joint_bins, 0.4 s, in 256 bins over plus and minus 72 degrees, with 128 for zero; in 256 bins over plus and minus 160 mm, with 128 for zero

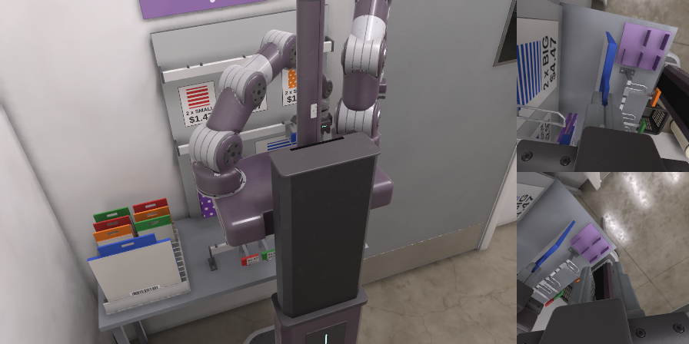R joints 37 5 18 127 -1 30 -7, 279 -356 462, 0 0 -100, -49 -87 0, 26. L joints -56 46 18 78 -4 37 -30, 333 -201 350, 5 1 -100, -100 -1 -5, 5. Torso joints 890. Base. Camera -790 313 1184, 77 -20 -61, -30 -95 -6

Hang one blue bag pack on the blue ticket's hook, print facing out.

128 128 128 128 128 128 128 69 131 132 126 124 128 131 124 0 128 128 128 128
